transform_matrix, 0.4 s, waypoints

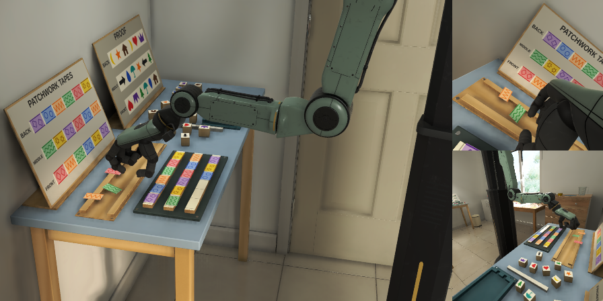R 622 124 848, 11 4 -99, 97 23 11, 15, tips 22 32 129, 23 80 130, 8 52 90, -13 49 80. Base. Camera -183 1212 1565, 40 -81 -43, -89 -45 3
matrix: -0.229 0.968 0.106 0.622 0.973 0.227 0.038 0.124 0.013 0.112 -0.994 0.848; gripper: 0.015; thumb: 0.022 0.032 0.129; index: 0.023 0.080 0.130; middle: 0.008 0.052 0.090; ring: -0.013 0.049 0.080
base: 0.000 0.000 0.000

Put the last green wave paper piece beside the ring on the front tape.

matrix: -0.660 0.741 0.126 0.641 0.749 0.661 0.036 0.134 -0.057 0.119 -0.991 0.846; thumb: 0.022 0.032 0.128; ring: -0.013 0.048 0.079
